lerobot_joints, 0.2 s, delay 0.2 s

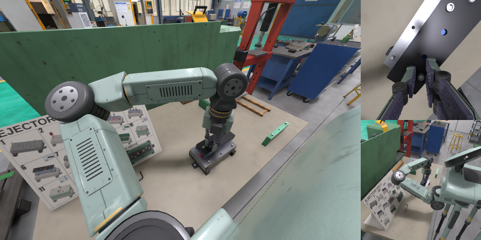R joints -8 111 67 125 59 94 -68, 386 -303 132, -1 0 -100, -82 -58 1, 15. Torso joints 619. Base. Camera 224 -48 505, 61 -42 -67, -57 -82 0
{"j1.pos": -7.8, "j2.pos": 111.3, "j3.pos": 67.4, "j4.pos": 125.4, "j5.pos": 59.4, "j6.pos": 94.5, "j7.pos": -68.4, "grip.pos": 12, "t1.pos": 618.8, "forward.pos": 0.0, "left.pos": 0.0, "turn_left.pos": 0.0}

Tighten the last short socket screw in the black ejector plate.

{"j1.pos": -8.9, "j2.pos": 112.4, "j3.pos": 67.6, "j4.pos": 125.5, "j5.pos": 58.8, "j6.pos": 93.3, "j7.pos": -91.8, "grip.pos": 12, "t1.pos": 617.8, "forward.pos": -0.1, "left.pos": 0.1, "turn_left.pos": 0.0}
